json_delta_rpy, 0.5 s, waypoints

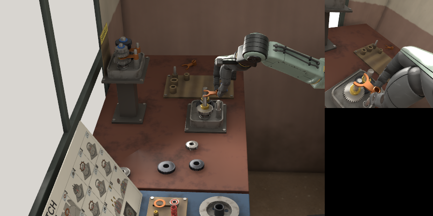R 470 120 137, 19 7 -98, 63 -77 7, 2, tips 20 42 148, 21 72 150, 8 54 76, -14 52 67. Base. Camera -75 1550 1079, 39 -74 -55, -90 -44 -5

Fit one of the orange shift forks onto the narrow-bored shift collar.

{"arm": {"position": {"x": -1.9, "y": 1.1, "z": -41.5}, "rotation": {"roll": 0.1, "pitch": 0.0, "yaw": -1.7}, "grip": 0.00, "thumb": {"thumb_x": 1.8, "thumb_y": 12.0, "thumb_z": -3.9}, "index": {"index_x": 1.9, "index_y": -12.2, "index_z": -3.7}, "middle": {"middle_x": -0.1, "middle_y": -0.9, "middle_z": 0.4}, "ring": {"ring_x": 0.0, "ring_y": -0.8, "ring_z": 0.5}}, "base": {"forward": 0.2, "left": 0.0, "turn_left": 0.0}}
